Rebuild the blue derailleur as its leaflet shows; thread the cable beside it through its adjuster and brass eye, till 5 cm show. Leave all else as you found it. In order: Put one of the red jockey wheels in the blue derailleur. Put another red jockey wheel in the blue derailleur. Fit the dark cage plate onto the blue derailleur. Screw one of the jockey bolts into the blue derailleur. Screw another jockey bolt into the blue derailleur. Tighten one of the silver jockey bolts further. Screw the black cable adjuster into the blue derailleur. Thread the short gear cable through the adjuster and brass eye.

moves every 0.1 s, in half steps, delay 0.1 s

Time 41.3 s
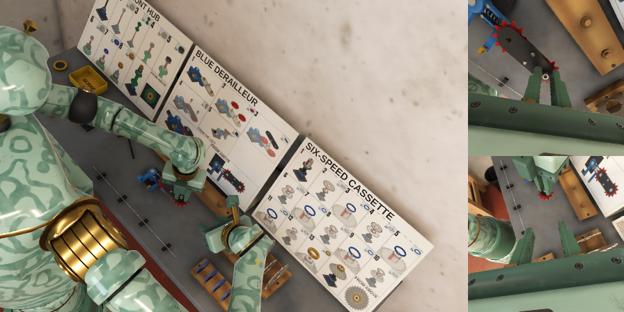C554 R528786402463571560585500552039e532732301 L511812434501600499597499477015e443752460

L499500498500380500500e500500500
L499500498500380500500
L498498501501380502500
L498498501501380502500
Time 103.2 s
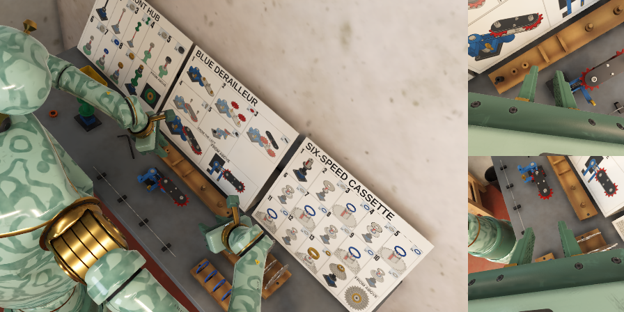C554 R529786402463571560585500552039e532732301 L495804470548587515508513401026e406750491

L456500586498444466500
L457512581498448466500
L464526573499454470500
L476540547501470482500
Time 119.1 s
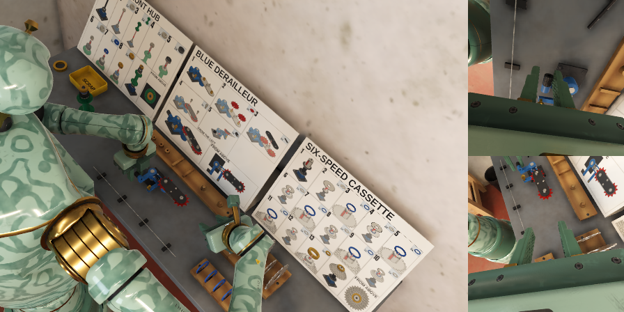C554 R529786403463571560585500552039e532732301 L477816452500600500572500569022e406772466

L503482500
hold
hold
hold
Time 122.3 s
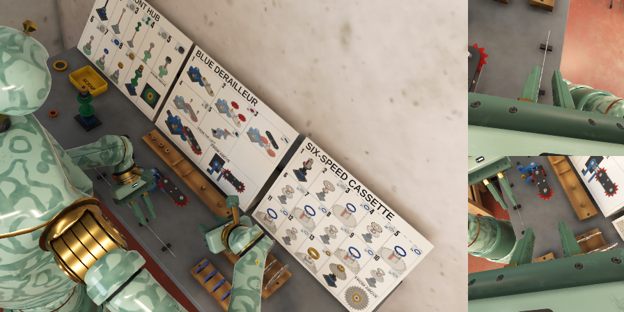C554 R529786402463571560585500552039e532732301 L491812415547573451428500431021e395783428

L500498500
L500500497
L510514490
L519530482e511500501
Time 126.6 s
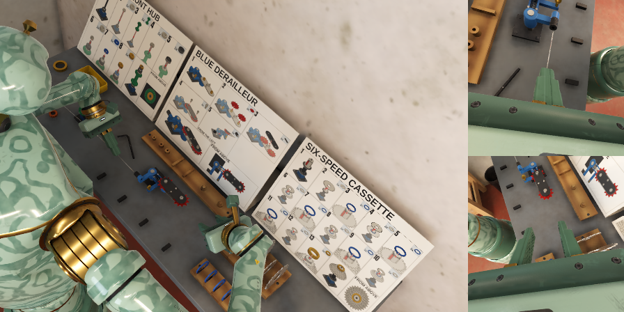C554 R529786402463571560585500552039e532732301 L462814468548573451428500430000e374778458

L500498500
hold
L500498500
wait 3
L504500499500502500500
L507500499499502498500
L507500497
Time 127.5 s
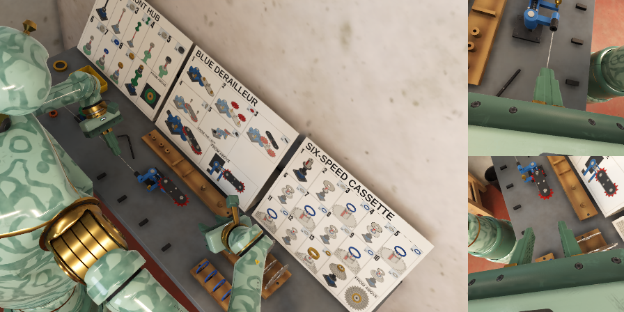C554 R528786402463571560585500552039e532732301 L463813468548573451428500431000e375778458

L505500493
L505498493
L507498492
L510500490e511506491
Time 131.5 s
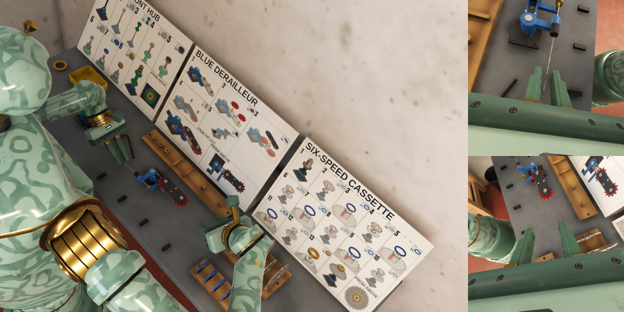C554 R529786402463571560585500552039e532732301 L467817465548572450428500431015e379779454

hold
hold
hold
L503498495
L510496487
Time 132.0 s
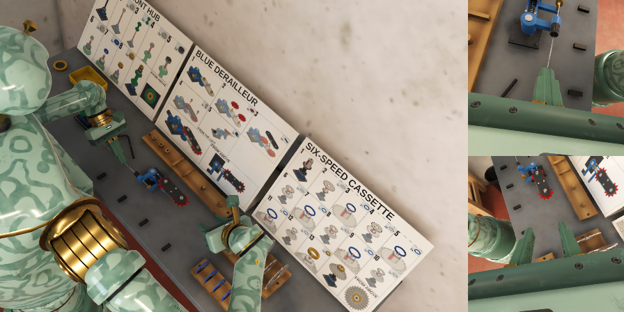C554 R528786402463571560585500552039e532732301 L467818465548572450428500431000e379779454

L516494482
L519492479
L519492479
L518494481
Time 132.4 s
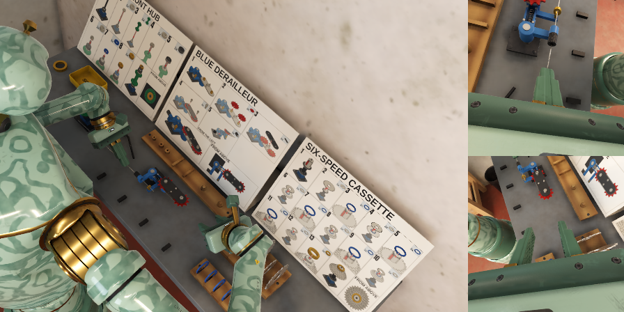C554 R528786402463571560585500552039e532732301 L470816461548572450428500431000e380780453

L518494481
L519492479
L517492483e517504489
L513496487
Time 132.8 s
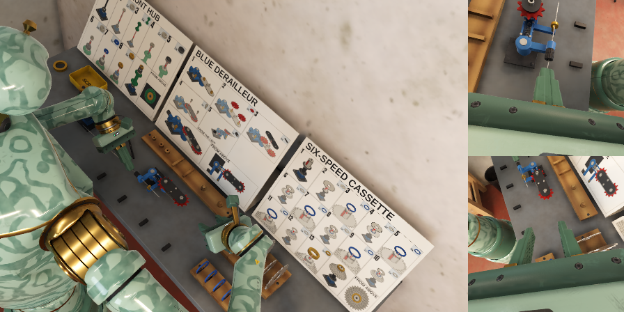C554 R528786402463571560585500552039e532732301 L474815457548572450428500431000e383780452

L507498492
hold
hold
L500498500500500500520
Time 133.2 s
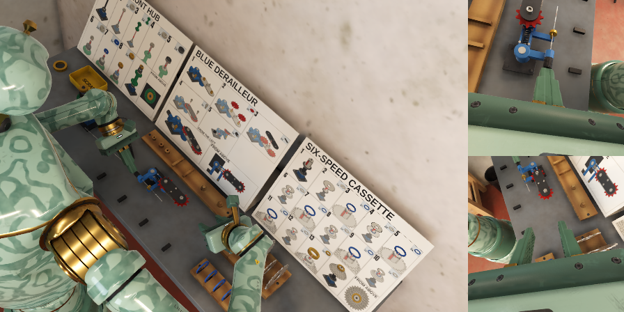C554 R528786402463571560585500552039e532732301 L476815455548572450428500431000e385781451

hold
hold
hold
L498498501
L497482503
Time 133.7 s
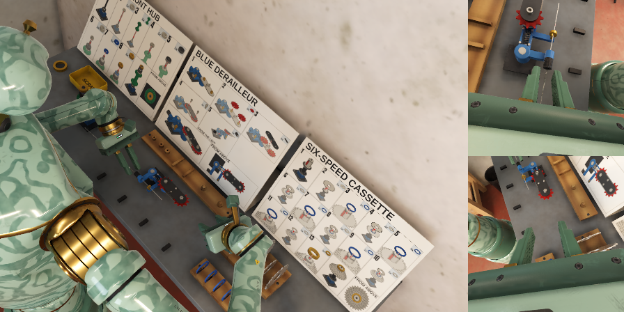C554 R528786402463571560585500552039e532732301 L476814455548572450428500431020e385781451

L495464504
L495448504
L497436503
L501424502e502488534
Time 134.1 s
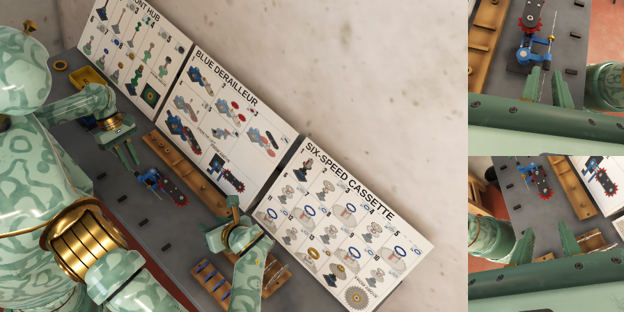C554 R528786402463571560585500552039e532732301 L475808456548572450428500431020e383780454

L501420502e506486539
L500430500e504484537
L500446500e505486532
L500470500
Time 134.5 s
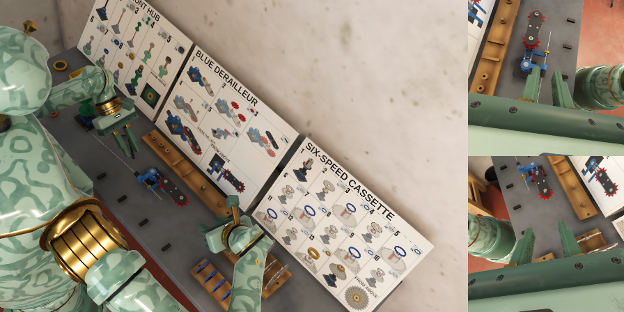C554 R529786402463571560585500552039e532732301 L475792456548572450428500431020e384777462

hold
hold
hold
hold
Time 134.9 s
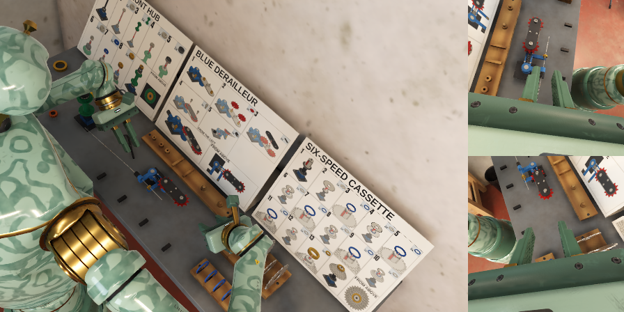C554 R528786402463571560585500552039e532732301 L475788456548572450427500431020e384776464

hold
hold
hold
hold
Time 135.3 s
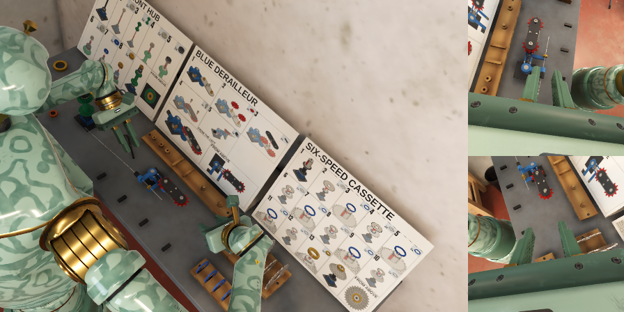C554 R528786402463571560585500552039e532732301 L475788456548572450427500431020e384776464

hold
hold
hold
hold
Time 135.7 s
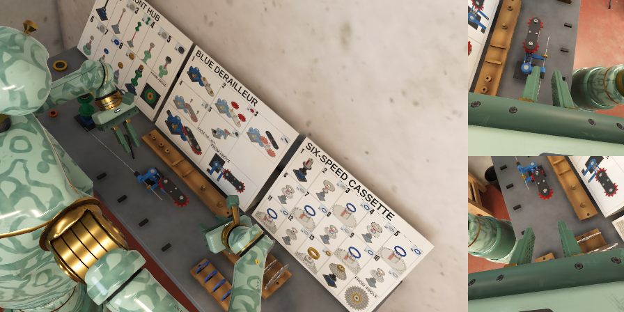C554 R529786402463571560585500552039e532732301 L475788456548572450427500431020e384776464

done
